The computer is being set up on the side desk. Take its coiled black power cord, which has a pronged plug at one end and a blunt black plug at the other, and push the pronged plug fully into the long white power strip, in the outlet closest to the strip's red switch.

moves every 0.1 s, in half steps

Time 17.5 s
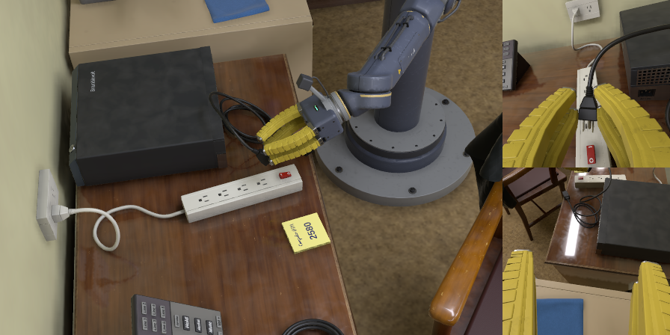C549 R458733623520567428402508480110e453704751 L490774501411532467469512594020e587748594

L492518477514480523500
L488524479510482519500
L486528481507488512500
L487526487
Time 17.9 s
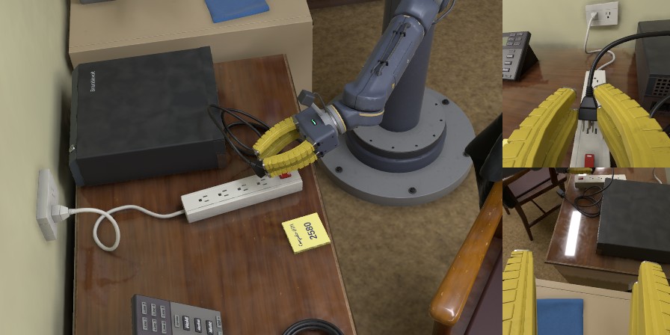C549 R458733623520567428402508480110e453704751 L487779497412524459458502591020e584747593

L491516493
hold
L500500500
hold
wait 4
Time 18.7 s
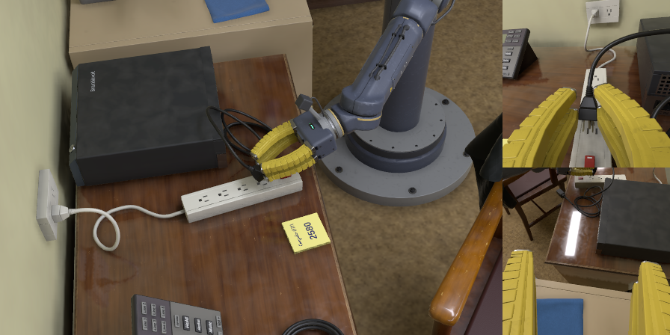C549 R458733623520567428402508480110e453704751 L487781496412524459458502591020e583745591

L494500496502496502500
L488502495506494504500
L484502495506494504500
L486506497506494504500
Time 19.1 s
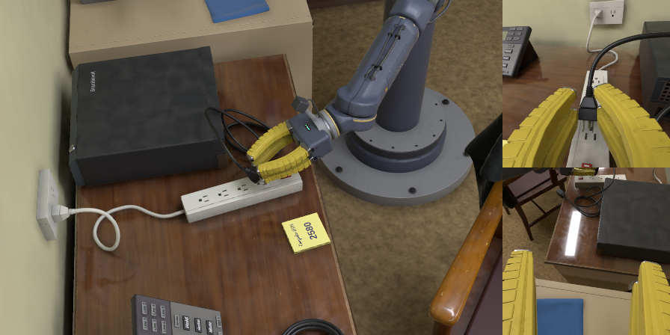C549 R458733623520567428402508480110e453704751 L484781495413524457455498590020e581744591

L490508499
L496508500
L500508500
L502508500
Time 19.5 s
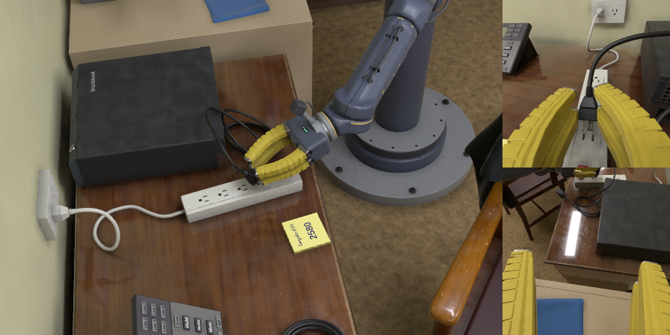C549 R458733623520567428402508480110e453704751 L483783495413524456455497589020e580743590

L502508500
L502506500
L500504500
hold
